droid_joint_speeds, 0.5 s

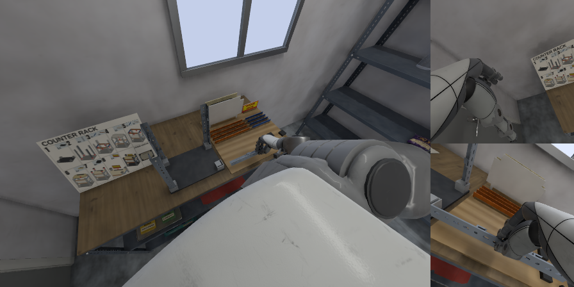R joints -54 60 -2 122 -3 -21 73, 271 -519 938, 13 10 -99, 96 -27 10, 0, tips 17 43 134, 24 57 136, 6 56 135, -11 55 131. L joints 44 95 -9 120 90 -87 42, 536 440 1434, 0 0 -100, -100 0 0, 104, tips 9 10 133, 25 -112 135, 7 -113 135, -11 -113 131. Torso joints 900. Base. Head -42 53. Camera 107 -50 1590, 45 -40 -80, -67 -74 0

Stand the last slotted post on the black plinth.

[0.06, -0.36, -0.07, 0.25, -0.78, -0.48, -0.21, 1.00, -0.003, 0.000, 0.000, 0.000, 0.000, 0.000, 0.000, 0.000, 0.000, 0.000, 0.000, 0.000, 0.00, 0.00, 0.00, 0.00, 0.00, 0.00, 0.00, 0.00, 0.000, 0.000, 0.000, 0.000, 0.000, 0.000, 0.000, 0.000, 0.000, 0.000, 0.000, 0.000, 0.001, 0.000, 0.000, 0.000, 0.00, 0.00]
